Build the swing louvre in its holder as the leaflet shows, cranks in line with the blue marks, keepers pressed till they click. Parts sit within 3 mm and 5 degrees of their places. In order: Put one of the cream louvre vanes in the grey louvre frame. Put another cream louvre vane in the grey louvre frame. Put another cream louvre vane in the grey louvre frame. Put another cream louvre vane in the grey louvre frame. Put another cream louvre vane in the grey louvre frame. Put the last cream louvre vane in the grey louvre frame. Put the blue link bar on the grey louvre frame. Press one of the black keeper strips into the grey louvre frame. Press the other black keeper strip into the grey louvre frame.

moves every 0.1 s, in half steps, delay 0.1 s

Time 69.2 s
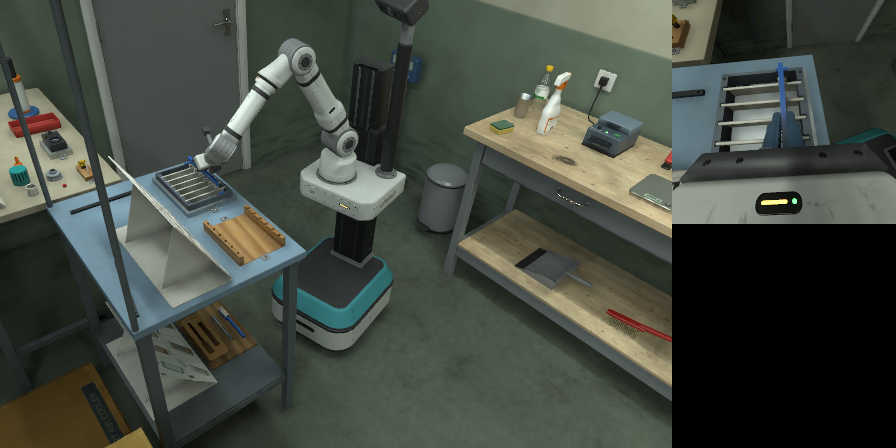C537 R399748648455571554577500564007e481645658

hold
R500502500
R500506500
R500510500
R500510500
R500510500
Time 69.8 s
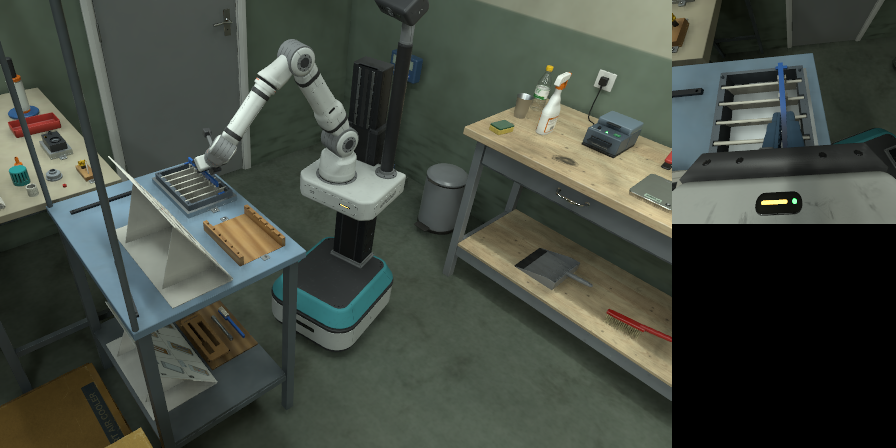C537 R399750648454571554577500564007e480645657

R500510500
R500512500
R500512500
R500510500
R500500500
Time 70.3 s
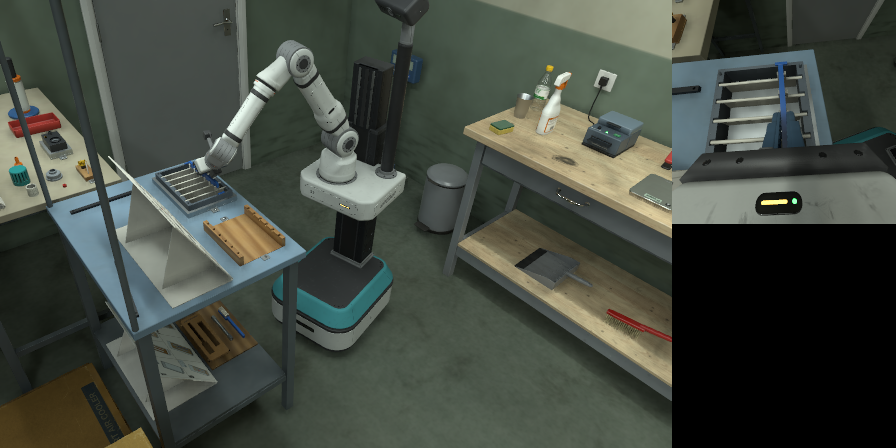C537 R399752648454571554577501564007e479646657

hold
hold
hold
hold
hold
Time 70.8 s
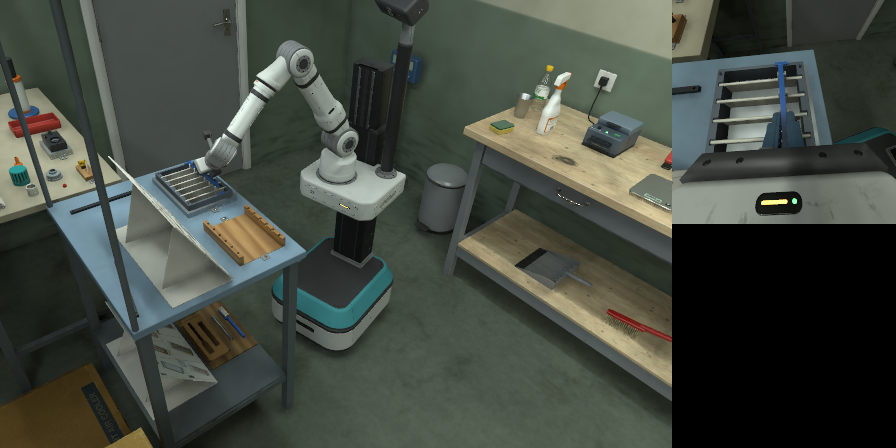C537 R399751648455571554577500564007e479646657

R499498503
R499496503
R498494501
R497494503
R495498504
